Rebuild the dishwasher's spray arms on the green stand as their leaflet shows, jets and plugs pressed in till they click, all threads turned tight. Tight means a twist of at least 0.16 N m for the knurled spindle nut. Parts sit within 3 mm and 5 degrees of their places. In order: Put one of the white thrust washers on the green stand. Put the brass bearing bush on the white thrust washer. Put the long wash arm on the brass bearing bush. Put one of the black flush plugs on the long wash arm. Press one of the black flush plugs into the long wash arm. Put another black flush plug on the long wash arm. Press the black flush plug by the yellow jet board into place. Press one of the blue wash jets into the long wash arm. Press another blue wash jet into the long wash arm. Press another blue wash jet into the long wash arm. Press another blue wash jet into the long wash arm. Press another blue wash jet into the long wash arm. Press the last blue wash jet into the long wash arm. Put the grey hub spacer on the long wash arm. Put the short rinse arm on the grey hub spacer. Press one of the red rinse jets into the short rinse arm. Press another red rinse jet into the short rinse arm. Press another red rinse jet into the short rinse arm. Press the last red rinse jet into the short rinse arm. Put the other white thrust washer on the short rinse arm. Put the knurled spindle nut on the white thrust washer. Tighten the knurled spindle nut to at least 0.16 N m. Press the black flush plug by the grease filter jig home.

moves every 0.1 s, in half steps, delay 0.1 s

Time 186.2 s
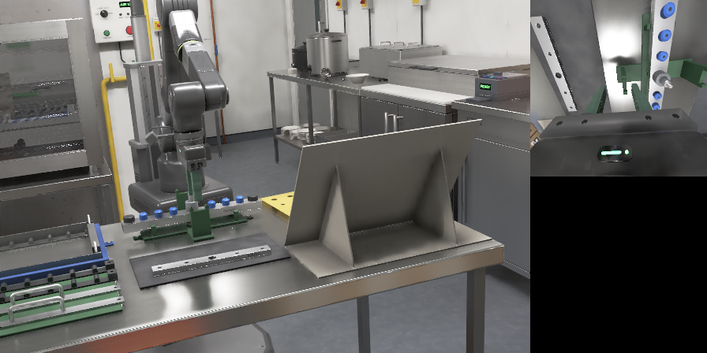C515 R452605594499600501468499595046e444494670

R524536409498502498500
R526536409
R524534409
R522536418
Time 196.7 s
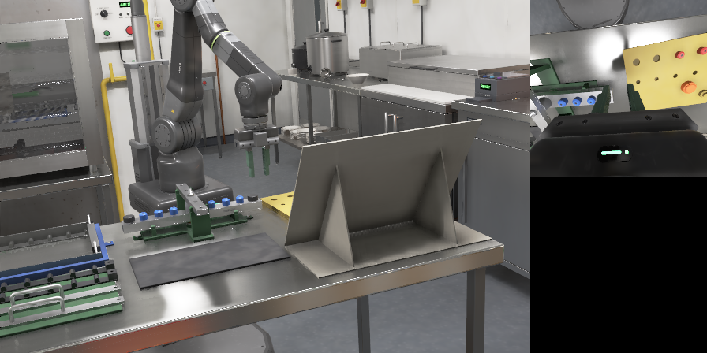C515 R492608650499600500595501532031e452484703

R589520557
R589520555
R580522551
R566524542
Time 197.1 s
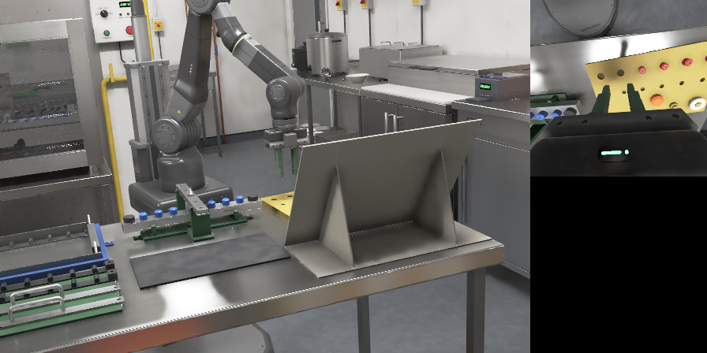C515 R511613663499600500595501532031e463487705

R542524526
R521522512
R505512505
hold
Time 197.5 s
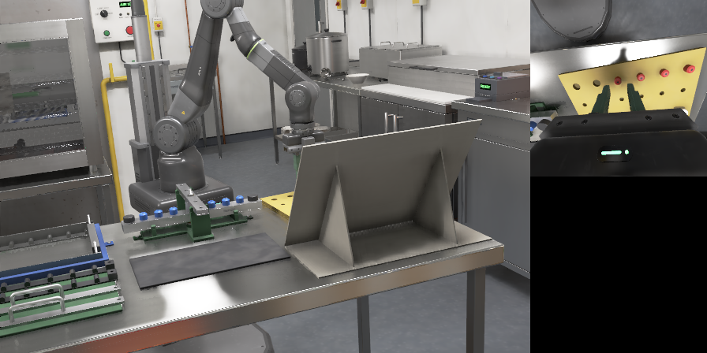C515 R522618669500600500595500532031e472491706

R498498500
hold
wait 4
R496498499
hold
